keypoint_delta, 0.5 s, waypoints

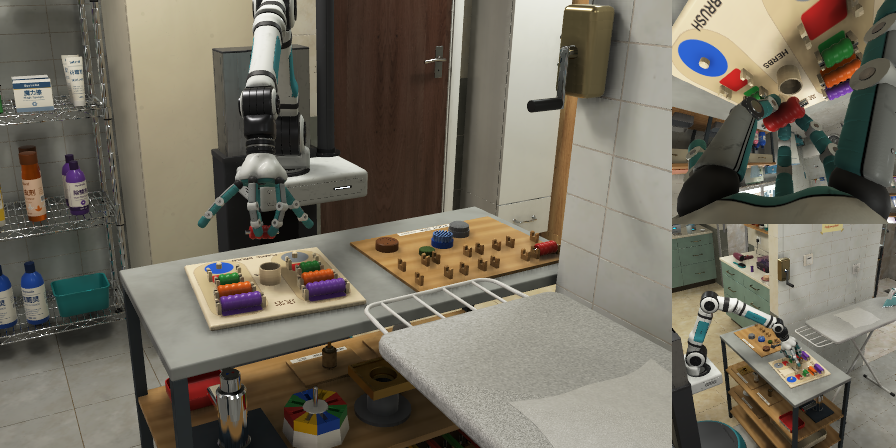R -149 483 1300, 3 90 -43, 37 -41 -83, 29, tips 0 -20 152, 112 -36 130, 13 19 150, -13 19 150, -112 -37 129. Base. Camera 598, 0 34 94, 100 0 0

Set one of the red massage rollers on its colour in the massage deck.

R417514453510505561498535580t500505498i501499498m499497498r501497498l500500500 B500500500
